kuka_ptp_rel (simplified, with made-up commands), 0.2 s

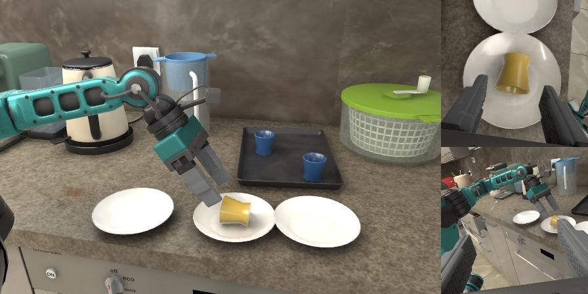R joints 47 21 -10 106 -60 88 -31, 377 -64 1172, -29 96 -7, 96 28 -4, 94. L joints 105 104 -96 122 -77 66 -19, 375 381 995, 47 -34 -82, -58 -81 0, 61. Torso joints 163. Camera 179 -118 1318, 35 84 -42, 92 -39 -1

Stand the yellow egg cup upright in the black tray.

L: PTP_REL {A1 -2.10, A2 -0.82, A3 -2.32, A4 0.14, A5 -1.89, A6 -4.11, A7 0.09}
